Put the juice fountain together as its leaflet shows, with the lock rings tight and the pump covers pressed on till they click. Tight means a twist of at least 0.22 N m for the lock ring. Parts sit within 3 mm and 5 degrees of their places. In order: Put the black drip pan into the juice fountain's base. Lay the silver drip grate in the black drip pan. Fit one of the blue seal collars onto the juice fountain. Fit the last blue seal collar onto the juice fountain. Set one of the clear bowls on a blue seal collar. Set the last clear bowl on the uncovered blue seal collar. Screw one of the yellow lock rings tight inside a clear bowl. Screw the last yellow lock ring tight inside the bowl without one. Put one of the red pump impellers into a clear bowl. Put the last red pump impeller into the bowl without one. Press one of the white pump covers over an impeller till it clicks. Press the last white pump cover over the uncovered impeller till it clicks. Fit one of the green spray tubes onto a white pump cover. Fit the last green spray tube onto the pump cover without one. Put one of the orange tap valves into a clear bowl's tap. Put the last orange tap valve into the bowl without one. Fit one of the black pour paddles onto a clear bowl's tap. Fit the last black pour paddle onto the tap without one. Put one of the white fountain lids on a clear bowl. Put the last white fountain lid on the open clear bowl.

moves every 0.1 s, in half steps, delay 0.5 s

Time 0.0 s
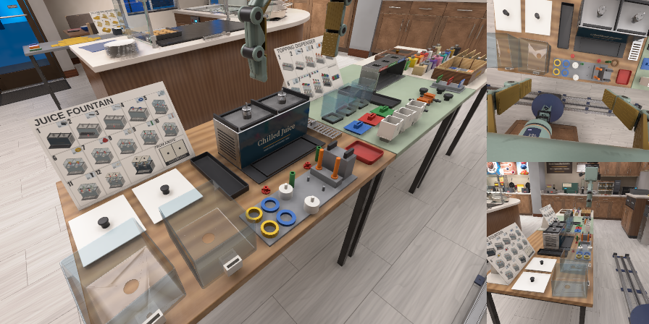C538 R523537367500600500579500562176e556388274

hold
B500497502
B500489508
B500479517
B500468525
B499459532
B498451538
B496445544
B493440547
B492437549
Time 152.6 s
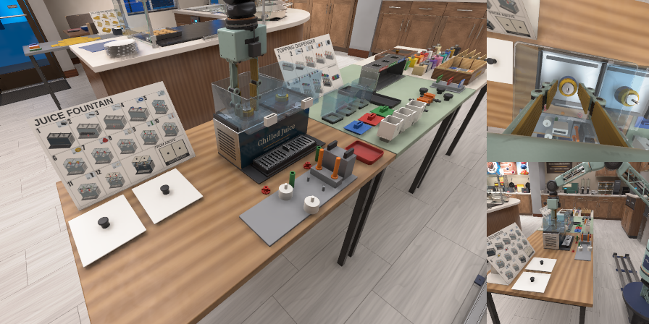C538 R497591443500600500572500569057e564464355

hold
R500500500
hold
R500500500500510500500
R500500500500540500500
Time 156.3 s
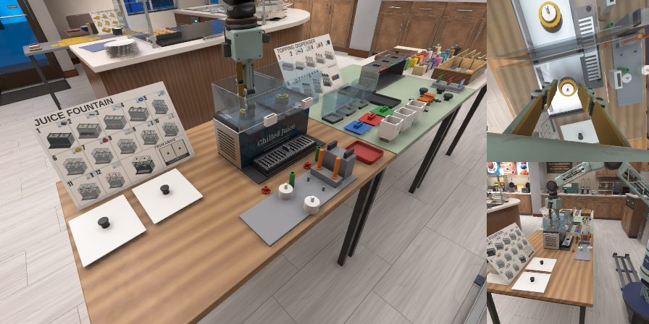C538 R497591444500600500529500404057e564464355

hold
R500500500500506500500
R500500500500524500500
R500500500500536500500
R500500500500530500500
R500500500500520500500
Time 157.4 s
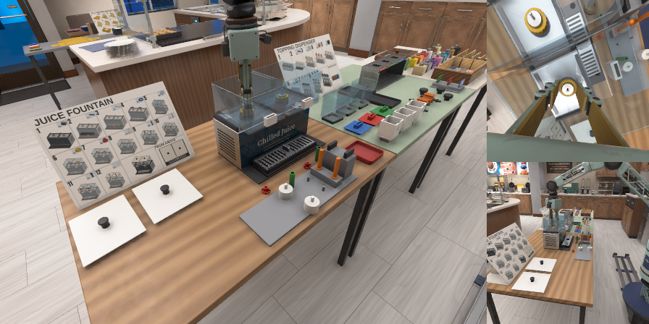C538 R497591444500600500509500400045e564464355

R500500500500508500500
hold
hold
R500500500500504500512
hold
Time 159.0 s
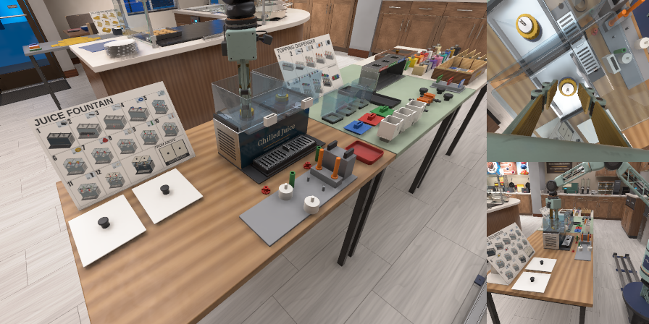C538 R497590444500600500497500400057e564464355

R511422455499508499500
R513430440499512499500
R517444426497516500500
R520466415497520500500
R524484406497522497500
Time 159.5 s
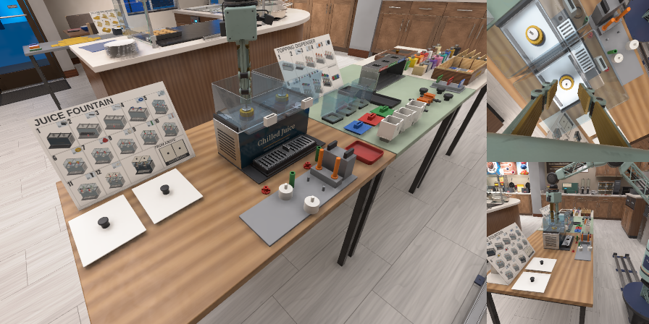C538 R498578443500600500496500400057e567458351

R523496402497520497500
R521506401496520498500
R522524411496520498500
R518546425496516498500
R513570440496512498500
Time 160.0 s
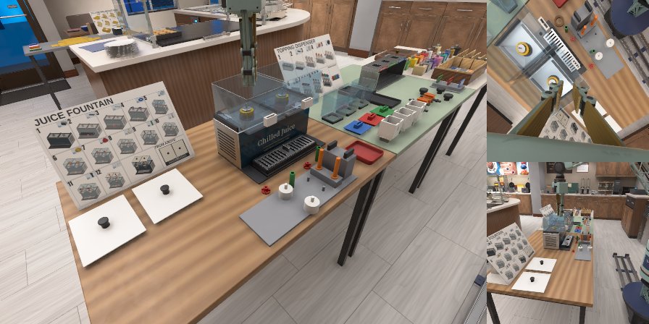C538 R501559427499600501484501401026e575442335

R513584454496510498500
R507592469497508500500
R504590480
R502588490
R500590497
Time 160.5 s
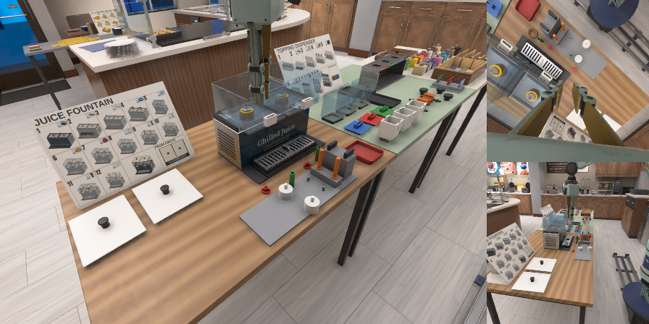C538 R508564400500600502464502407026e581430319

R500588500
R500588500
R500586500
R501584499
R500574500
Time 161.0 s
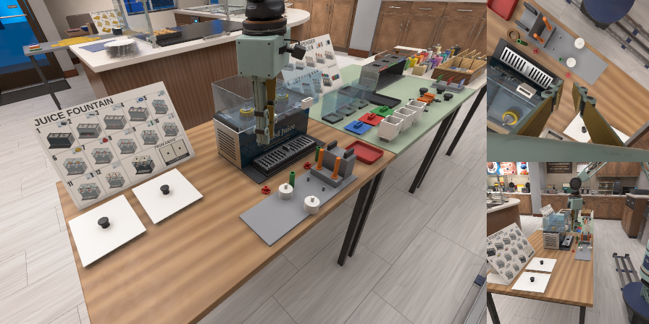C538 R510588392500600501458501409026e576434322

R500560500
R501542499
R500526500
R500512500
hold
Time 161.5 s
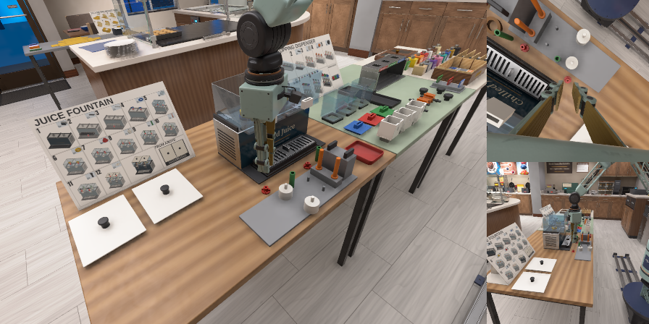C538 R510613392501600500459500409026e567444332

hold
hold
R500504500
R500512500
R499522501
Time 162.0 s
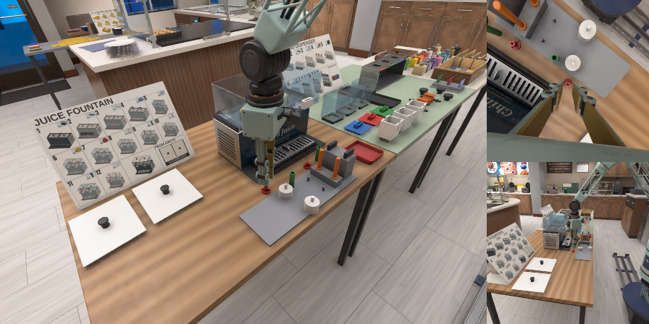C538 R510624392500600500459500409026e563449336

R500528500
R500528500
R500526500
R500520500
R500510500
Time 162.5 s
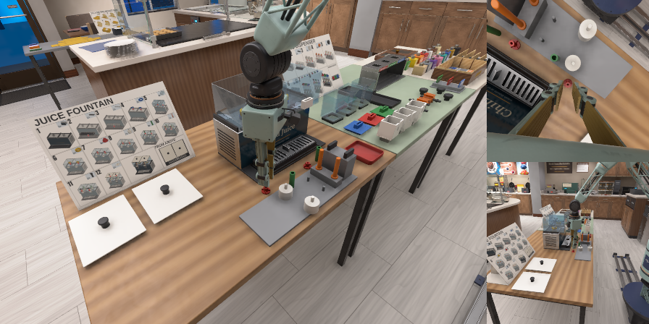C538 R510625392500600500459500409026e562450336

hold
hold
R500500500500502500481
hold
hold
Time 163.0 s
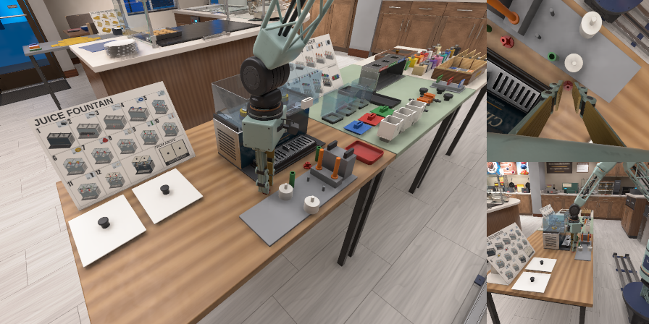C538 R510632392500600500459500409026e560454339

hold
hold
hold
hold
hold
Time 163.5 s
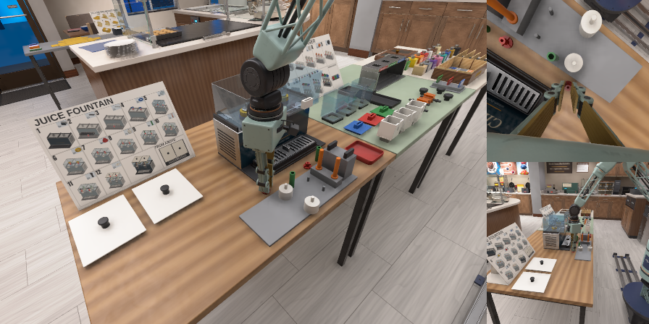C538 R510632392500600500458500409014e559454339

R500486500
R500470500
R501444499
R500428500
R500414500
R500410500
R500408500
R500408503499498499500
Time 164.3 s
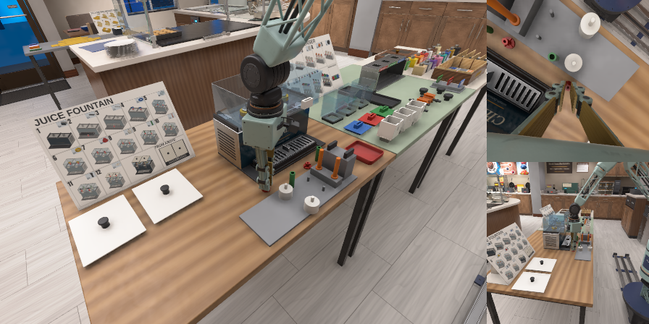C538 R510629392500600501458500409014e561452338

R502408511497494497500
R505406520497490497500
R507406532497482500500
R509406540499476499500
R513406547499474499500
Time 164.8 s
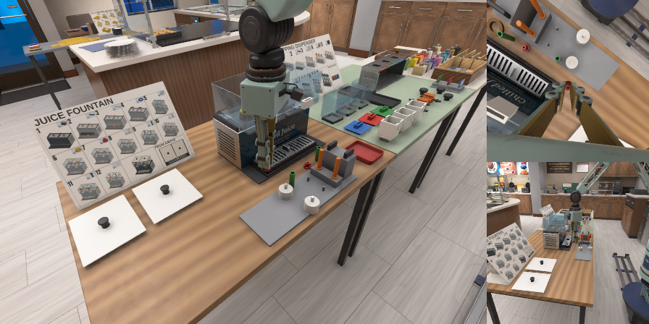C538 R510605392499600501458501409014e570440328

R513410550499474499500
R514416555500470500500
R515426559501468499500
R516444563501466499500
R516466566501464499500
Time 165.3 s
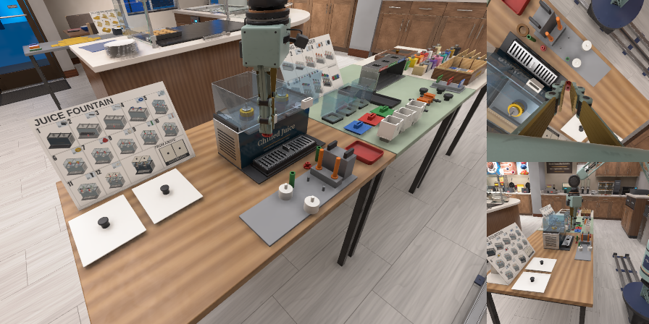C538 R512579398499600500471500404014e579433323

R517486568500464500500
R516496566501462499500
R519500566501462499500
R518502565501464499500
R519504566503464500500
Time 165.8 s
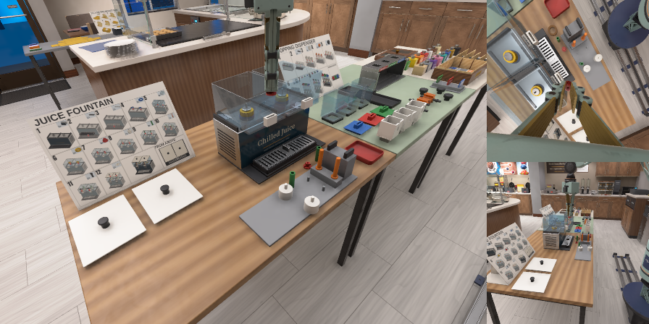C538 R516557413499600500500500400014e584432326

R516504566503464500500
R517502568503464500500
R516502566503462500500
R518506565503462500500
R518514565503464500500
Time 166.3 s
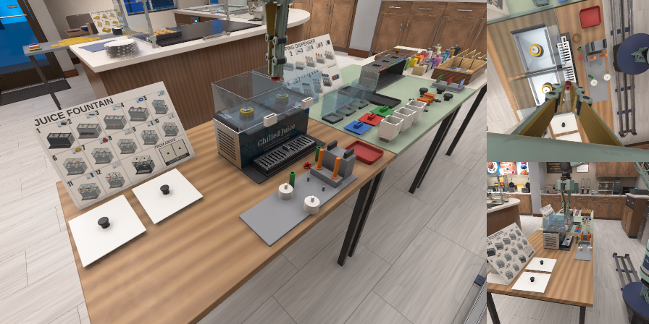C538 R520555431500600499534499406014e584439337

R518530565503464500500
R518546565503464500500
R516558563503466500500
R514564557503468500500
R512560543503476500500
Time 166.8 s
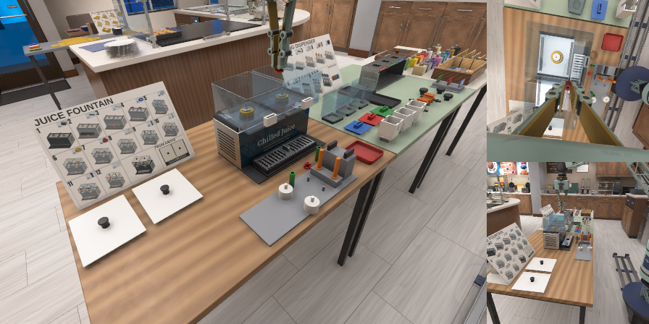C538 R525555449500600499566500425014e584448350

R508550530503484500500
R504536513503492500500
R500522503
R500506500503500500500
R500502500
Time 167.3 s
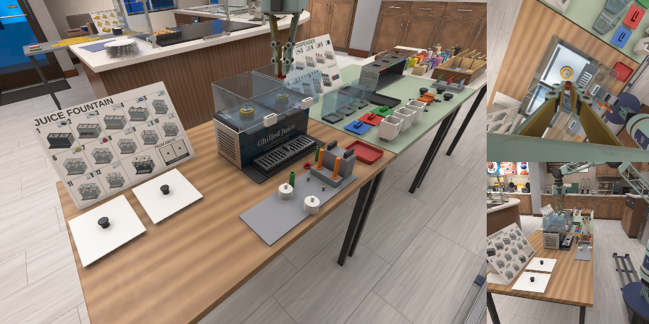C538 R529566464500600498586499448014e583461364

hold
hold
hold
R500504500
R500508500
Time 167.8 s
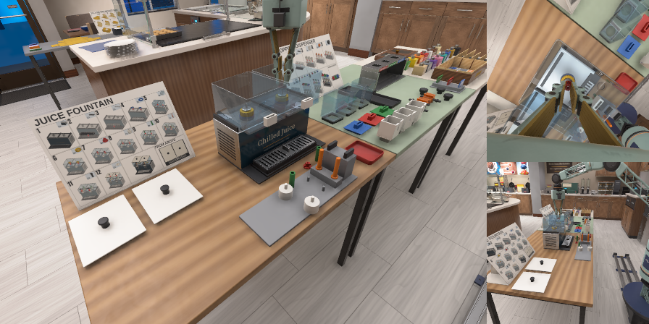C538 R531577470500600500591500458014e583465368

R499510501
R499508501
R500508500
R500510500
R500512500
R500510500
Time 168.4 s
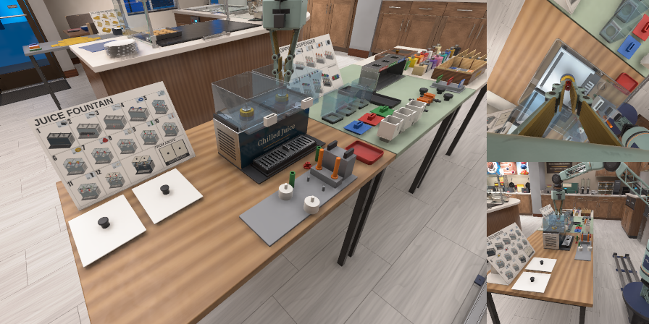C538 R531577470500600500591500458014e583465368

R500510500
R500510500
R500510500
R500510500
R500510500
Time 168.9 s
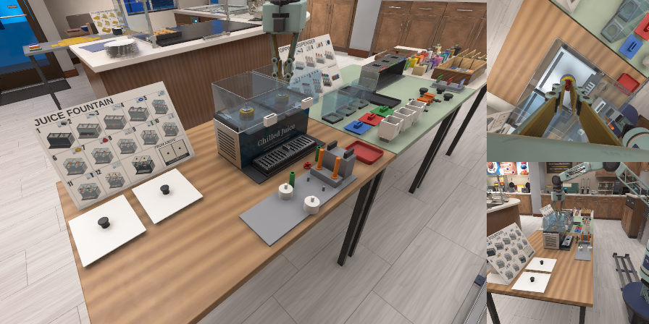C538 R531580470500600500591500458014e582466368

R500508500
R500508500
R500500500
hold
hold
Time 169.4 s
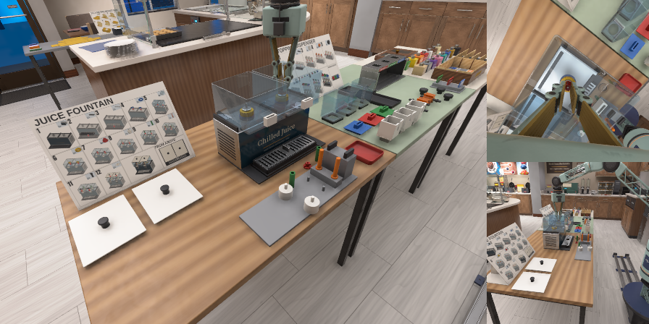C538 R531583470500600500591500458014e582466369

hold
hold
hold
R500500500500500500510
hold
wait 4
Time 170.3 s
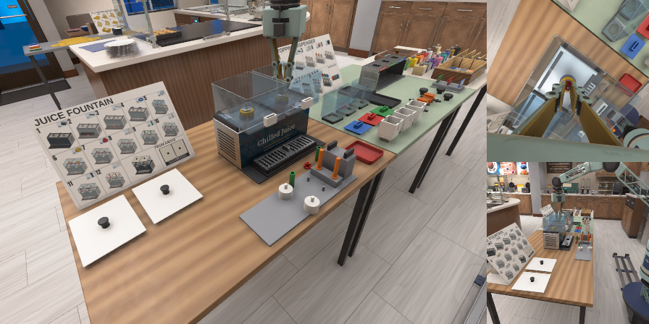C538 R531583470500600500591500458013e582466369

R500492500
R500480500
R502462493500496500500
R505452482500488500503
R510444467500480500500
R517444456500472500500
R520444447500466500500
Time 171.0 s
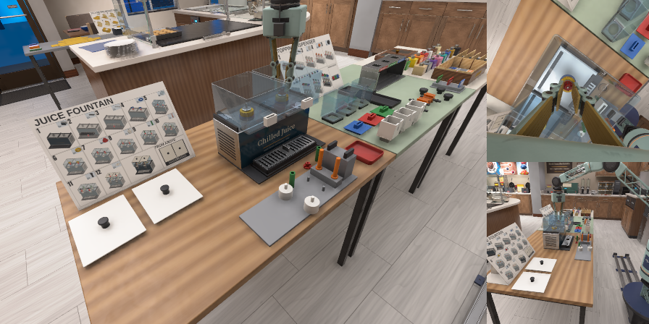C538 R531583470500600500591500458024e582466369

R522444443499464499500
R519454443497464497500
R519466443496464498500
R522480443496464498500
R522490443497464500500
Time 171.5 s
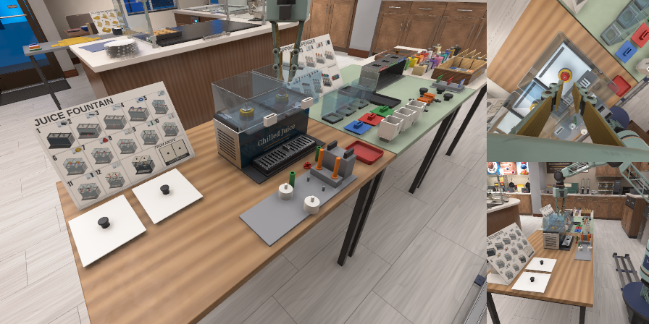C538 R532571465500600500595500468027e586456361

R520498444497466500500
R522504443497466497500
R520522444497466497500
R518542449497468500500
R518566454497470500500
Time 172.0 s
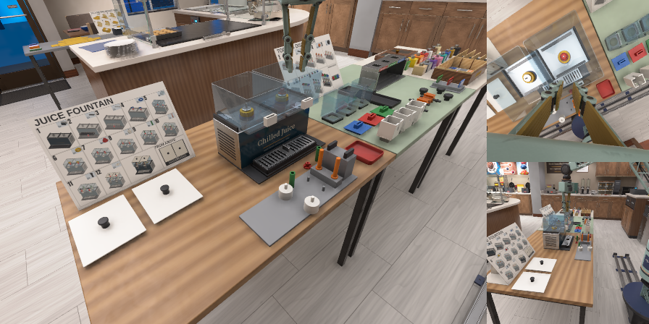C538 R539559448500600501600500506027e592442346

R515582454499472499500
R514590455499474499500
R514590461499476499500
R512590468499480499500
R507590478499486501500
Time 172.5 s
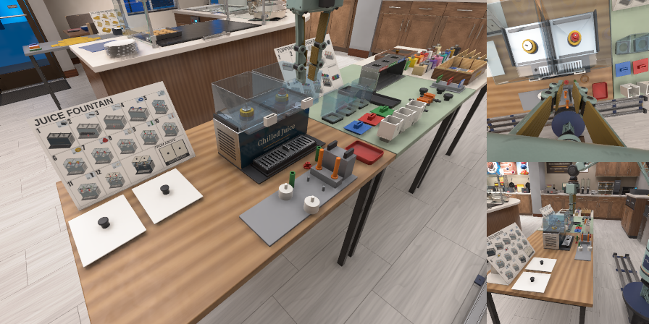C538 R544564432499600501592500538027e596433336

R503590489
R503590497500498500500
R500586500
R500582500
R500574500
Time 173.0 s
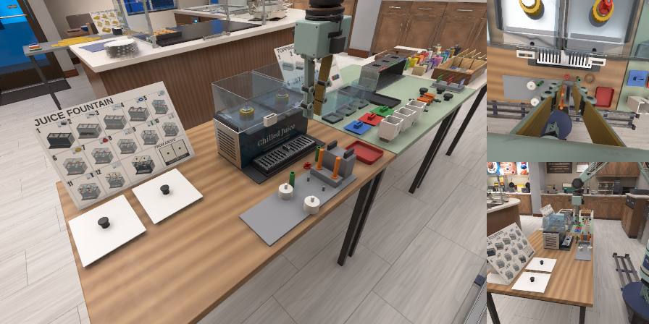C538 R548588421500600500580500560027e594435337

R500562500
R500542497
R500526500
R500512500
hold
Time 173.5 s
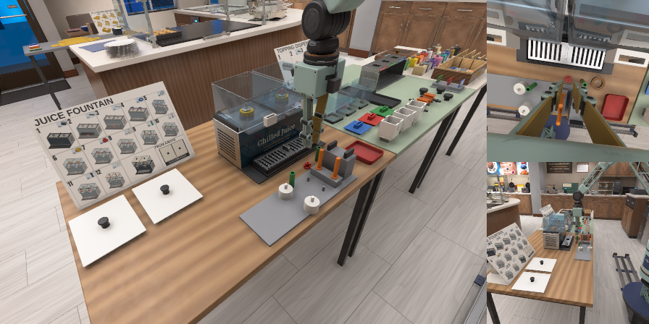C538 R549613420500600499578500562027e588444348

hold
hold
R499504501
R499510501
R500520503
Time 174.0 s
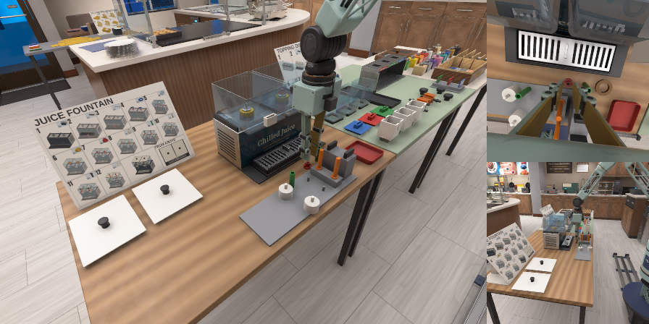C538 R549624420500600500578500562027e586449353

R501526501
R501530501
R500528500
R500520500
R500510500
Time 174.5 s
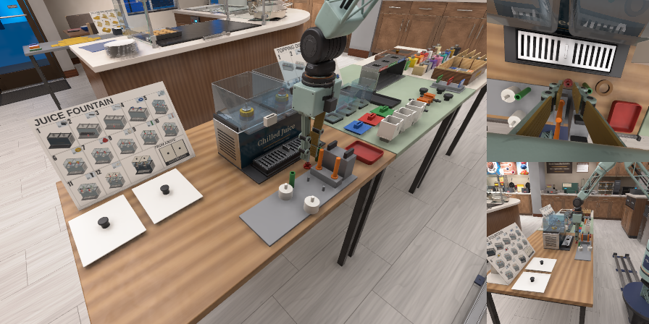C538 R548625420500600500578500562027e585450353

hold
R500502500
R500500500500500500480
hold
hold
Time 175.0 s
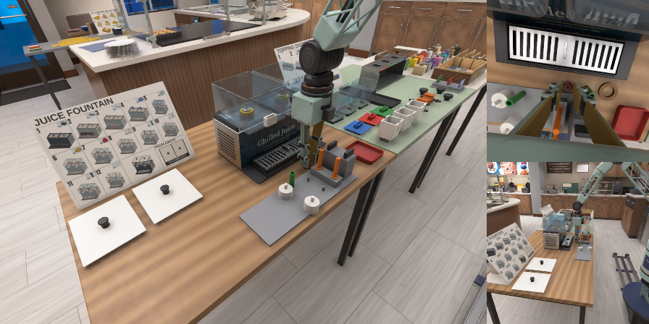C538 R549632420500600500578500562027e583454357

hold
hold
hold
hold
hold
R500488500
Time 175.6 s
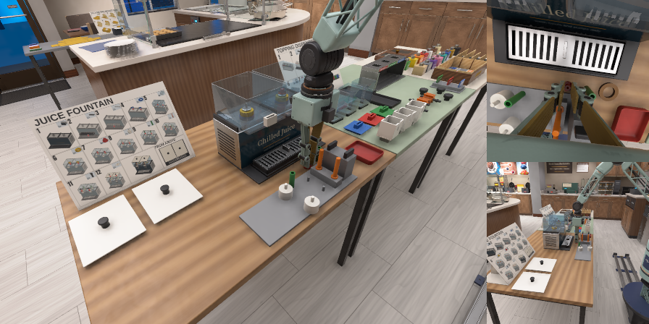C538 R549632420500600500578500562018e583454357

R500472500
R499448499
R500430500
R500418500
R500414500
R499412501
R499412501
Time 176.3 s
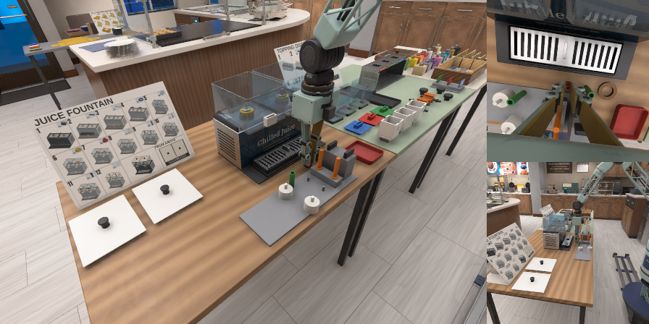C538 R549629420500600500578500562013e584452356

R494412503
R488412505
R480412510
R468410515
R461410519
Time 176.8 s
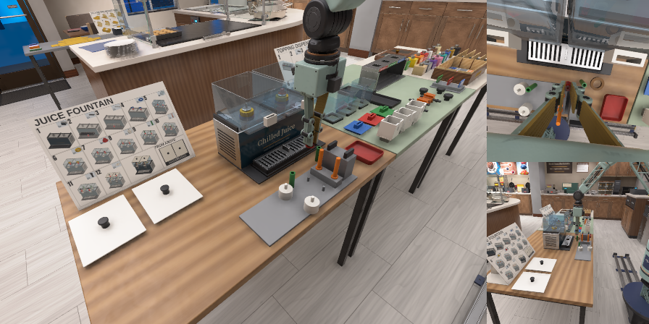C538 R549607420500600501578500562013e590441345

R459410520
R456412520
R451418523
R442436528
R433456533
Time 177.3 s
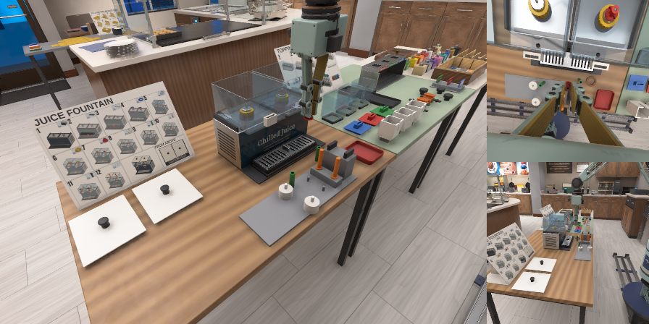C538 R544582422500600500578500562013e594434335

R421486538
R414514539
R416540541
R419552538
R423560537
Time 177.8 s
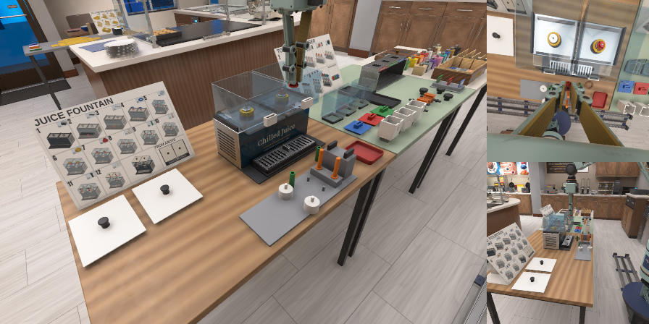C538 R533560427500600500578500562013e590434334

R432562532
R449558524
R466550517
R484534509
R494522503
